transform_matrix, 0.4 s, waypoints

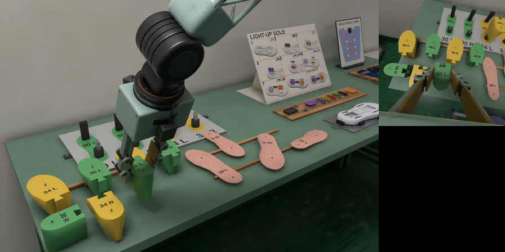R 757 -524 128, 2 -43 -90, -100 -6 1, 53. Camera 1027 97 570, -49 -75 -45, -83 55 0
matrix: 0.056 -0.998 0.018 0.757 -0.899 -0.059 -0.433 -0.524 0.434 0.008 -0.901 0.128; gripper: 0.053

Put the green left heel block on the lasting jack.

matrix: 0.007 -1.000 -0.022 0.756 -0.902 0.003 -0.431 -0.667 0.431 0.023 -0.902 0.151; gripper: 0.043
